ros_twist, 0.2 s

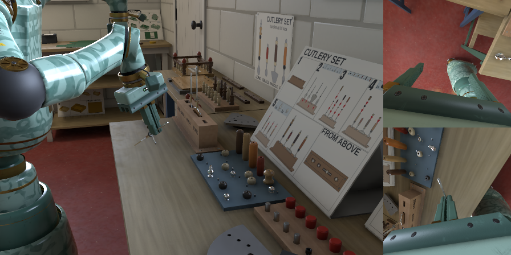R 415 -282 103, 30 7 -95, -81 -51 -29, 2. L 387 317 190, 0 0 -100, 0 -100 0, 110. Base. Camera 295 -1134 402, 22 92 -33, 97 -24 -1

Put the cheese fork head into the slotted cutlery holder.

right_twist: {linear: {x: 0.061, y: 0.060, z: 0.059}, angular: {x: -0.42, y: -0.42, z: 0.43}}
right_gripper: {position: 0.000}
left_twist: {linear: {x: 0.000, y: 0.000, z: 0.000}, angular: {x: 0.00, y: 0.00, z: 0.00}}
left_gripper: {position: 0.110}
cmd_vel: {linear: {x: 0.000, y: 0.000}, angular: {z: 0.00}}
